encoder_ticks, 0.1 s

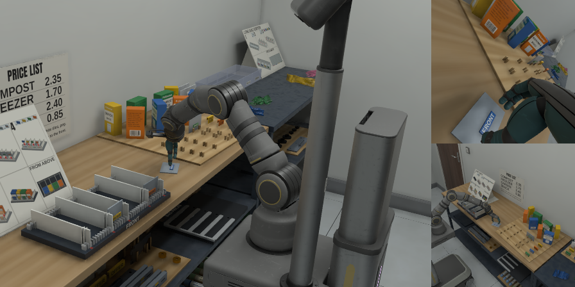R joints 11 39 -18 86 -28 31 65, 542 -281 36, 1 -1 -100, 41 -91 2, 49, tips 13 9 104, 18 70 105, 4 70 105. Torso joints 458. Base. Camera -296 1175 757, 39 -85 -36, -90 -44 6
2168,2492,1842,3024,1732,2400,2785,49,13,9,104,18,70,105,4,70,105,458,0,0,2048

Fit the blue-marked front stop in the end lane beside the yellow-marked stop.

2167,2498,1840,3027,1730,2392,2790,49,13,9,104,18,71,105,4,70,105,458,0,0,2048
